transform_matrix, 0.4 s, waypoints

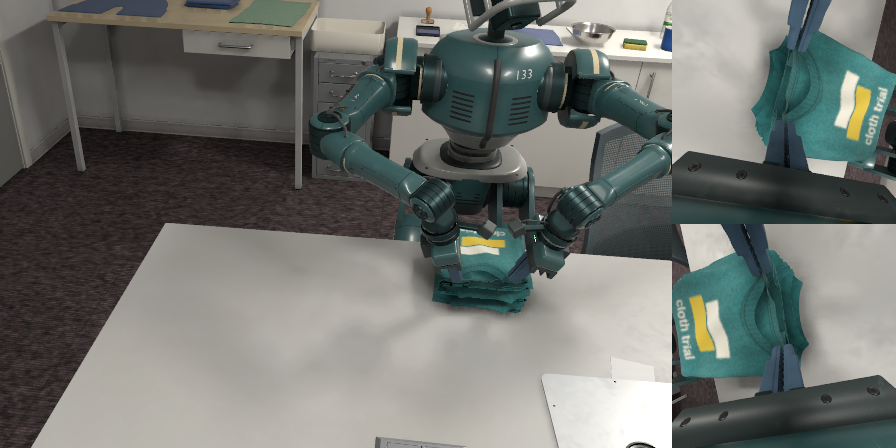R 500 -69 802, -27 32 -91, 96 4 -27, 3. L 490 47 806, -25 -35 -90, -96 -3 28, 2. Base. Camera 1613 -212 1559, -86 -7 -51, -11 99 3
right matrix: 0.048 0.961 -0.272 0.500 0.947 0.043 0.319 -0.069 0.318 -0.273 -0.908 0.802; gripper: 0.003
left matrix: 0.121 -0.960 -0.253 0.490 -0.938 -0.027 -0.346 0.047 0.325 0.279 -0.904 0.806; gripper: 0.002
base: 0.000 0.000 0.000

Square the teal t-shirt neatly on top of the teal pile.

right matrix: 0.047 0.962 -0.270 0.504 0.947 0.043 0.319 -0.069 0.319 -0.271 -0.908 0.800; gripper: 0.016
left matrix: 0.119 -0.962 -0.246 0.494 -0.937 -0.026 -0.348 0.047 0.329 0.272 -0.904 0.802; gripper: 0.014
